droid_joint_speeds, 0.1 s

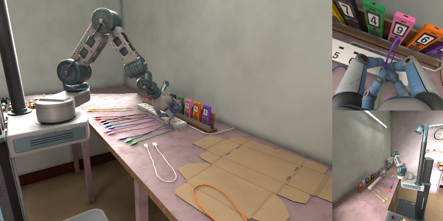R joints -47 92 32 125 -31 -5 75, 592 -44 60, 65 9 -75, -28 -89 -35, 15, tips 0 -25 156, 11 0 150, 0 9 151, -8 0 151. Torso joints 580. Base. Camera -40 -921 416, 54 79 -30, 83 -56 1

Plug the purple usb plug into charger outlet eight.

[0.02, -0.04, 0.12, -0.03, 0.00, -0.08, -0.03, 1.00, 0.000, -0.048, 0.045, 0.070, 0.000, 0.065, 0.000, 0.061, 0.068, -0.063, 0.000, 0.071, 0.000, 0.000, 0.000, 0.00]
